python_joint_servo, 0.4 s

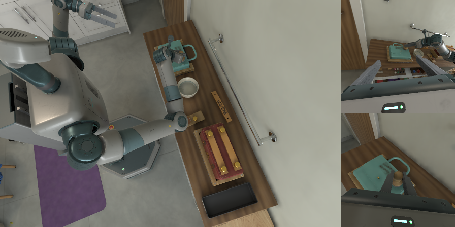R joints 55 -2 -66 98 -159 83 44, 637 225 120, 59 41 -70, 57 -82 0, 29. L joints -28 41 82 143 -75 88 18, 325 459 295, 78 -37 -50, -17 -90 40, 128. Torso joints 676. Base. Camera 356 -437 1015, 7 34 -94, 93 -37 -6
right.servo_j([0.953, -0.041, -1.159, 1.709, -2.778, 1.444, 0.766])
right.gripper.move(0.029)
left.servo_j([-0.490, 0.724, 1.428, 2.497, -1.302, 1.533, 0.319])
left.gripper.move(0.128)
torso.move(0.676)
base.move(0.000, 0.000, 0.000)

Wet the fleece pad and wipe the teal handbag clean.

right.servo_j([0.963, -0.034, -1.183, 1.698, -2.768, 1.419, 0.787])
right.gripper.move(0.020)
left.servo_j([-0.489, 0.722, 1.425, 2.494, -1.303, 1.533, 0.316])
